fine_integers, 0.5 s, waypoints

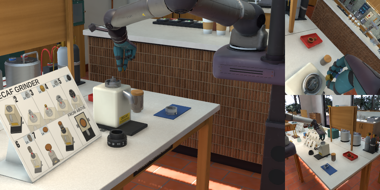R 542 44 244, -1 0 -100, 8 -100 0, 11, tips 15 27 124, 24 54 126, 7 53 126, -10 43 56, -22 41 51. Base. Camera -216 1616 675, 37 -88 -30, -92 -39 1
54212,4425,24350,-31370,-1262,85,1113,1473,2740,12432,2443,5416,12581,665,5290,12571,-1002,4318,5560,-2176,4142,5093,0,0,0

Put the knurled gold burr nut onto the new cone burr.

56838,7341,23387,-29481,-10953,54,0,1604,4263,12015,2183,4521,12186,586,4555,12220,-1015,4348,5535,-2134,4140,5096,-12,-5,1
